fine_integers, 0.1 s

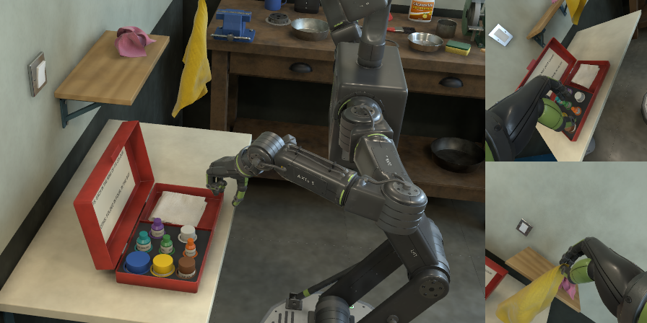R 466 -80 1388, 55 7 -84, 83 10 55, 0, tips 17 45 122, 23 57 125, 6 53 124, -10 43 56, -22 42 51. L 339 337 1054, 8 -6 -100, -78 62 -10, 40, tips 15 -19 124, 24 -74 125, 6 -75 125, -10 -40 66, -22 -39 60. Base. Camera 210 1626 1965, 6 -84 -53, -99 -10 5
46564,-8023,138843,17830,20166,6009,0,1658,4471,12199,2302,5712,12514,636,5309,12379,-989,4314,5586,-2183,4162,5107,33907,33696,105402,-13416,27847,-1312,3993,1517,-1945,12417,2354,-7425,12540,606,-7451,12502,-977,-4036,6649,-2159,-3880,5991,0,0,0

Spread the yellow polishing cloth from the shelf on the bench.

46432,-8583,137023,17909,20630,5619,0,1757,5847,11602,2161,4754,12169,539,4685,12061,-1006,4339,5566,-2127,4103,5132,33889,33690,105366,-13412,27848,-1283,3993,1531,-1933,12417,2328,-7362,12540,581,-7379,12505,-981,-4038,6657,-2140,-3882,5999,-1,-10,2
